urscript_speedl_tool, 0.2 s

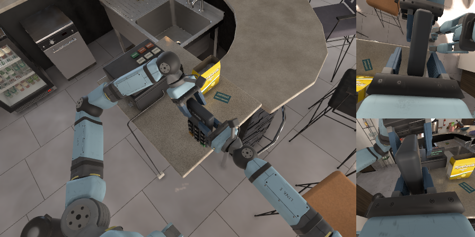R 34 646 349, -66 0 75, 75 1 66, 30. L -4 611 392, 42 77 -48, -75 0 -66, 60. Camera 966, -8 86 50, 100 10 0

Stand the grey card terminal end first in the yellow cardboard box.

speedl(in_tool([0.000, 0.000, 0.000, 0.00, 0.00, 0.00]), a=5) # right
rq_move(254) # right
speedl(in_tool([0.000, 0.002, 0.003, 0.00, 0.00, 0.00]), a=5) # left
rq_move(196) # left
